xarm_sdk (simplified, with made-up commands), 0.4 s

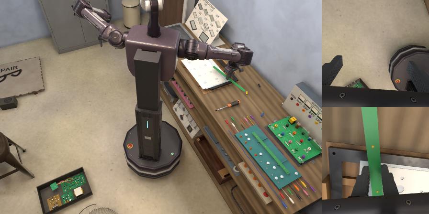R 351 -521 832, 0 0 -100, -75 67 0, 19. L 439 458 896, 0 -1 -100, 0 -100 1, 110. Base. Camera -1126 -244 2223, 61 10 -78, 19 -98 2
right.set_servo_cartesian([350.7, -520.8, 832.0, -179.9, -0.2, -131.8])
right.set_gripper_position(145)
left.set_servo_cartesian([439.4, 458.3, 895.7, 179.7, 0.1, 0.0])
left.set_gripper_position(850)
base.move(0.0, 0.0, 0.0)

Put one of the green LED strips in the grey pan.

right.set_servo_cartesian([348.4, -525.7, 829.7, -180.0, 0.2, -131.8])
right.set_gripper_position(73)
left.set_servo_cartesian([437.2, 452.6, 899.4, 180.0, 0.0, 0.0])
base.move(16.7, 5.6, 2.8)
